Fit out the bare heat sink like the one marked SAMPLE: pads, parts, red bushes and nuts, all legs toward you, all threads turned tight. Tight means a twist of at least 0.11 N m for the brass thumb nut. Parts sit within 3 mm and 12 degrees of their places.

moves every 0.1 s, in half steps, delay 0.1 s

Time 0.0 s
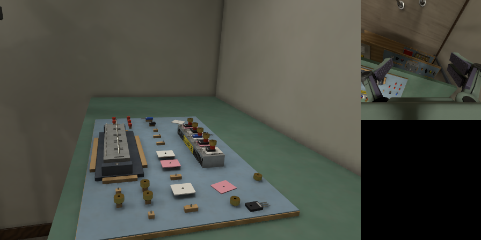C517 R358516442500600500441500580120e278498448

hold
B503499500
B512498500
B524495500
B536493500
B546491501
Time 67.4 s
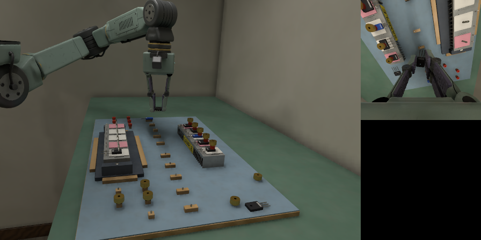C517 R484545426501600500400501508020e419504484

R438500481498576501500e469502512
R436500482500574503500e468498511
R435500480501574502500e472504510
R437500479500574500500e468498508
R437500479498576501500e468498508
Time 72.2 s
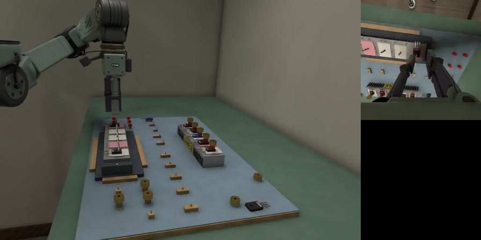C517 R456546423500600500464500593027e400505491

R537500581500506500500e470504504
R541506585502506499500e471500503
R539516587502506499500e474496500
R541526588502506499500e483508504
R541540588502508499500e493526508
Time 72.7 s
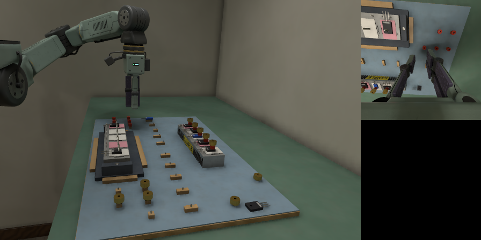C517 R467548445500600499469500595027e392504491

R538548582502506499500
R535548578502506499500
R528538560
R520526540502504499500
R512516521
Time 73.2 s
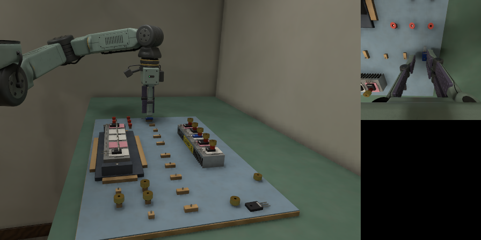C517 R476559464500600499474501596027e391512494

hold
R501502502
hold
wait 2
R502506499
R502512499500498500500
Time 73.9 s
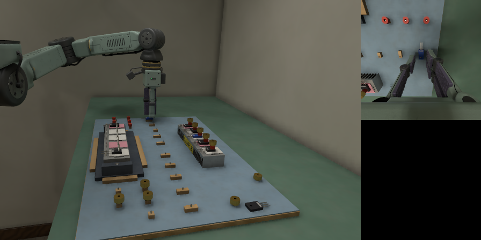C517 R477560466500600500475500597027e392514494

R500516500
R500514500
R500510500
hold
R499502498
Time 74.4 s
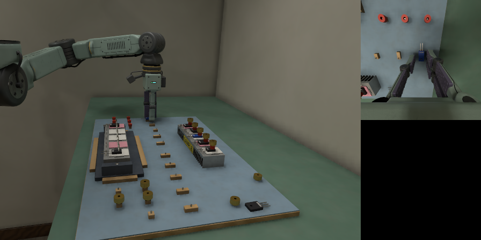C517 R477564466500600500474500597027e392515494

R499500498500500500482
hold
hold
hold
hold
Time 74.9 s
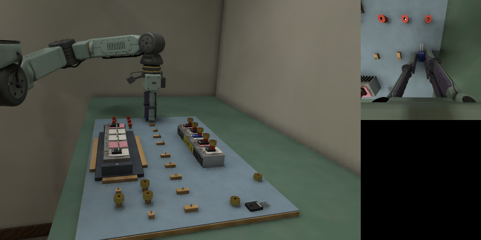C517 R477564465500600500474500597017e392515494

R500500500
hold
R500492500
R499484496
R496472483
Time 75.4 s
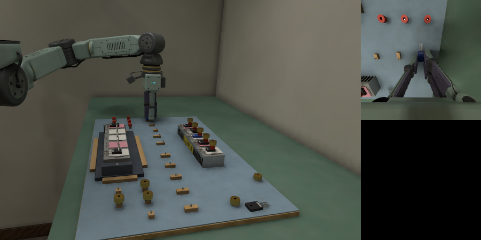C517 R477563466500600500474500597013e392515494

R494464464
R489458439
R484458417
R483458406
R483460400
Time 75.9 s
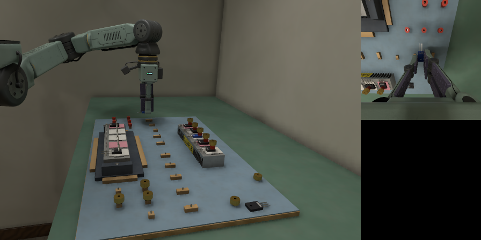C517 R474554453501600500474500597013e394509493

R481460397
R481464397
R483474400
R484486397e547460472
R482500399e553470473
